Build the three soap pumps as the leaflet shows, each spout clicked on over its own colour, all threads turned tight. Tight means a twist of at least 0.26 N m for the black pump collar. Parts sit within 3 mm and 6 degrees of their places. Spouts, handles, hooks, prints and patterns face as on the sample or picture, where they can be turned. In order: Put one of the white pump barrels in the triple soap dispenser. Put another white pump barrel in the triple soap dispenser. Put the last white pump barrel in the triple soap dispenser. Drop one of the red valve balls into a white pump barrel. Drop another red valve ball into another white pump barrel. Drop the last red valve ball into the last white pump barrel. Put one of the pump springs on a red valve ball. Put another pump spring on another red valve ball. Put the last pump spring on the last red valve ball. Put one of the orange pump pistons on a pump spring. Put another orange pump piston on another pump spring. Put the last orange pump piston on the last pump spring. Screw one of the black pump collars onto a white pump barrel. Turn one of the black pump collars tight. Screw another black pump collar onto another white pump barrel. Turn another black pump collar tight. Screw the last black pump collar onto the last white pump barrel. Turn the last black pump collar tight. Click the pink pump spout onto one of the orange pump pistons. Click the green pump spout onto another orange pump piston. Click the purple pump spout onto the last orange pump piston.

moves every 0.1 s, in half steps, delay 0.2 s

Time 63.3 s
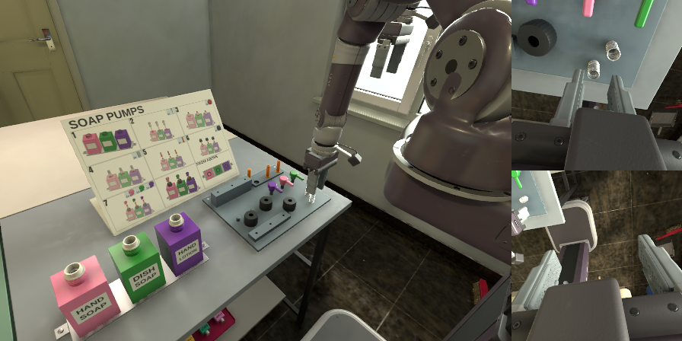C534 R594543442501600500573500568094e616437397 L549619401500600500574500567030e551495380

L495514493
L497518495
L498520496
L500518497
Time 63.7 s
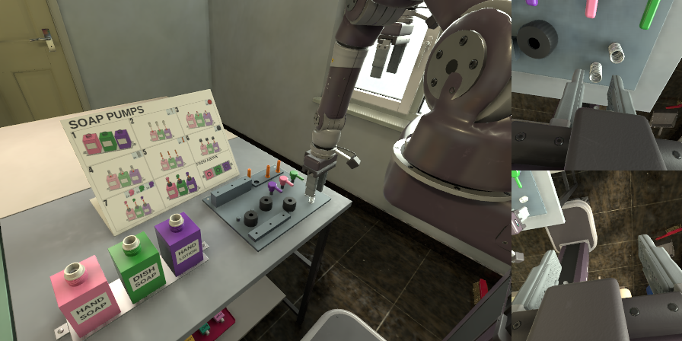C534 R594543442501600500573500568094e616437397 L548622400500600499574500567030e550497380

L500514497
hold
hold
hold
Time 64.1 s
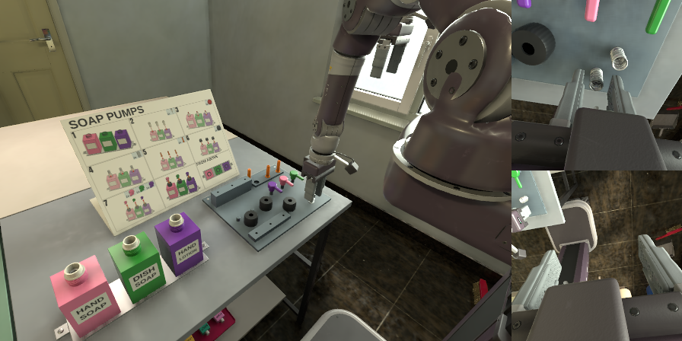C534 R594543442501600500573500568094e616437396 L548625400500600500574500567030e550500380

L500500497501500501483
hold
hold
hold
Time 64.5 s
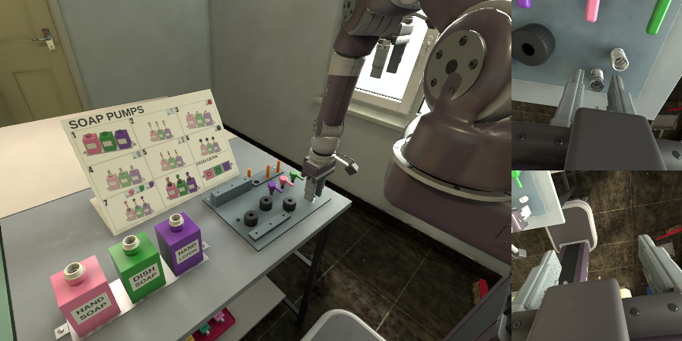C534 R594543442501600500573500568094e616437397 L548625400500600500574500567015e550500380

hold
L499498499500500500497
hold
hold
hold
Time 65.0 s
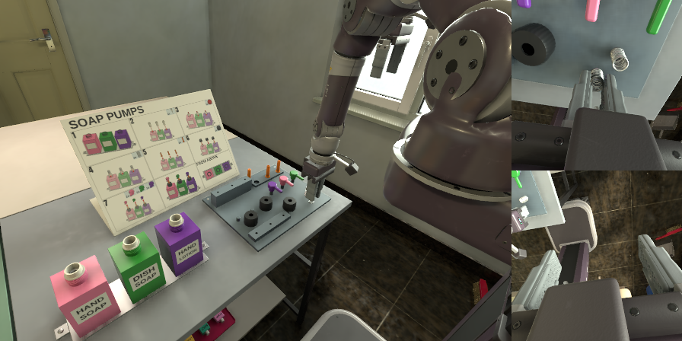C534 R594543442501600500573500568094e616437397 L548625400500600500574500567015e550500380

L500474497
L497450495
L476442482
L454442467
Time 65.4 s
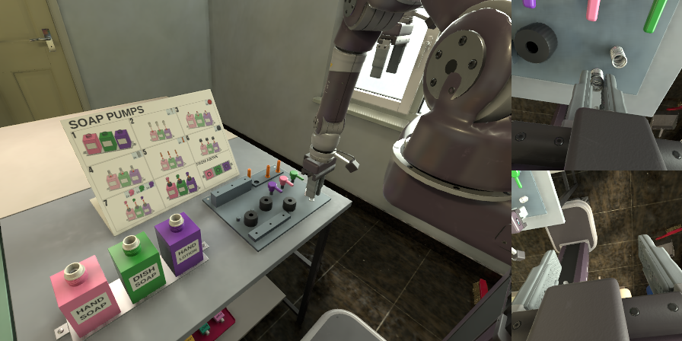C534 R594543442501600500573500568094e616437397 L548620400500600500574500567015e550495379

L433446452
L417452440
L407456436
L405460435
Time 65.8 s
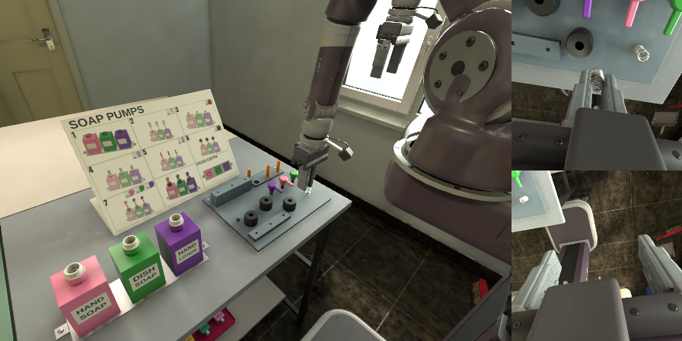C534 R594543442501600500573500568094e616437397 L534608391500600501574500567015e539483372

L405464432
L405466432
L404468434
L402468432
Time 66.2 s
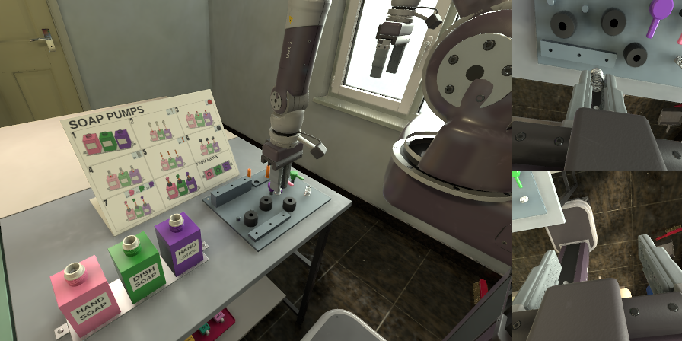C534 R594543442501600500573500568094e616437397 L513600377500600501574499567015e523475361

L402470432
L402474432
L402476432
L404476431
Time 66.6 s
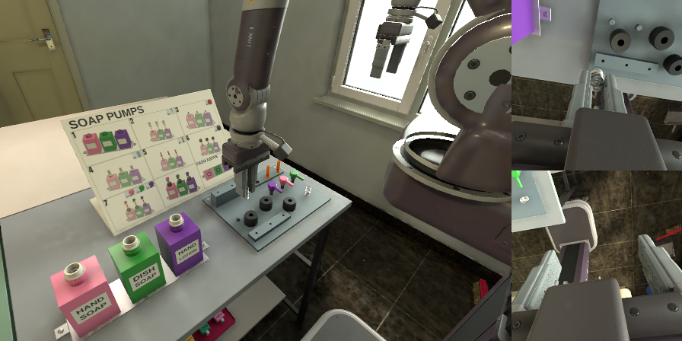C534 R594543442501600500573500568094e616437397 L492594363500600501574499567015e511471347

L402478429
L401480431
L402482432
L404486431496500502500
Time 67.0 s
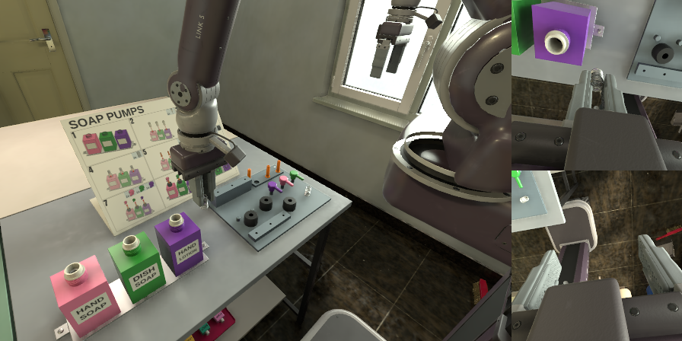C534 R594543441501600500573500568094e616437397 L470589348500600501574499567015e501471334

L405494432
L411500437
L433510452
L460518470
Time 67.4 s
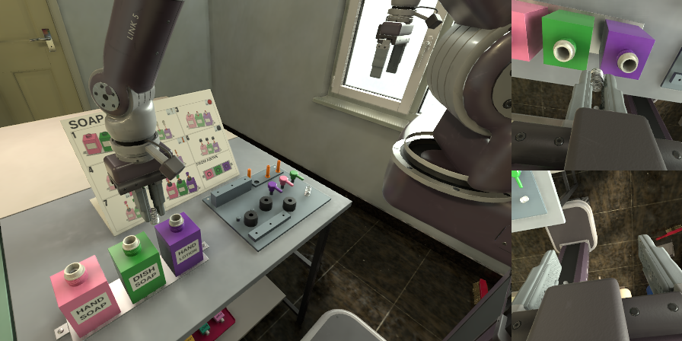C534 R594543441501600500573500568094e616437397 L452588336501600500575499567015e494474326

L482512487
hold
hold
hold
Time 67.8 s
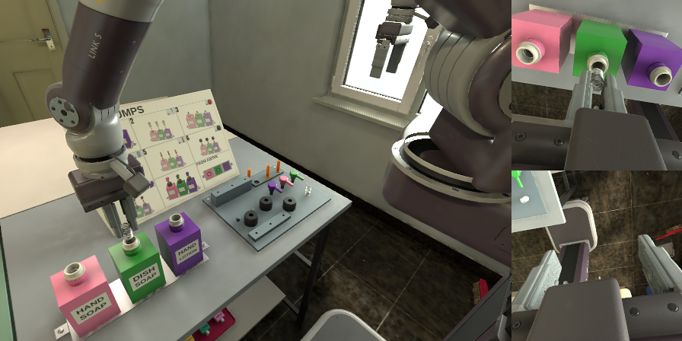C534 R594543441501600500573500568094e616437396 L444591331500600500575500567015e489481322

hold
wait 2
L501498501
hold
hold
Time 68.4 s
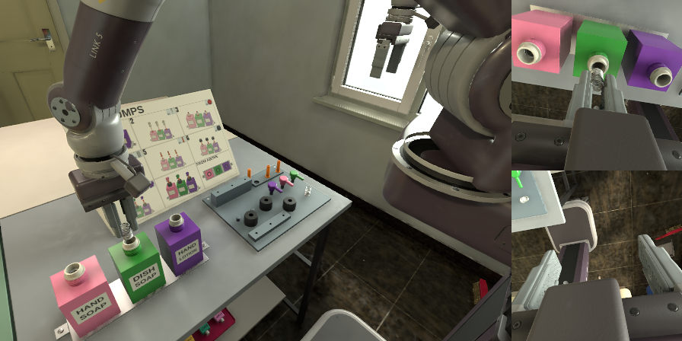C534 R594543441501600500573500568094e616437396 L444591331500600500575500567015e489481322

hold
L503506500
L501516501
L501518501
L503516500
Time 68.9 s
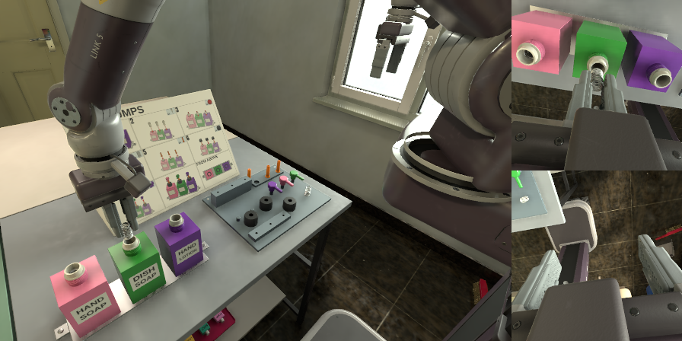C534 R594543441501600500573500568094e616437396 L444591331500600500575500567015e489481322

L503520500
L503522500
L503514500
hold
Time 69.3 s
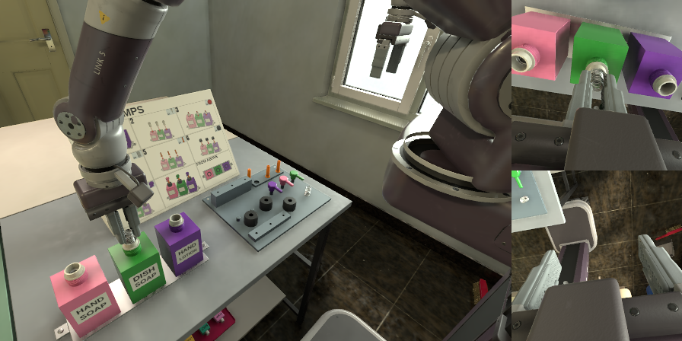C534 R594543441501600500573500568094e616437396 L444597331500600500575500567015e487486323

hold
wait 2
L503498500500500500508
hold
hold
